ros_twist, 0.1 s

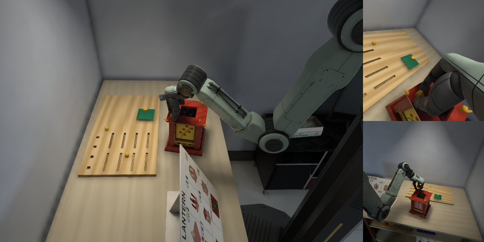R 555 16 198, 0 0 -100, 69 -72 0, 6, tips 21 38 149, 22 72 150, 8 54 76, -14 52 67. Base. Camera 228 728 846, 28 -70 -66, -91 -40 3

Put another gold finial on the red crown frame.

twist: {linear: {x: 0.000, y: 0.000, z: 0.000}, angular: {x: 0.00, y: 0.00, z: 0.00}}
gripper: {position: 0.007}
thumb: {thumb_x: 0.000, thumb_y: 0.000, thumb_z: 0.000}
index: {index_x: 0.000, index_y: 0.000, index_z: 0.000}
middle: {middle_x: 0.000, middle_y: 0.000, middle_z: 0.000}
ring: {ring_x: 0.000, ring_y: 0.000, ring_z: 0.000}
cmd_vel: {linear: {x: 0.000, y: 0.000}, angular: {z: 0.00}}
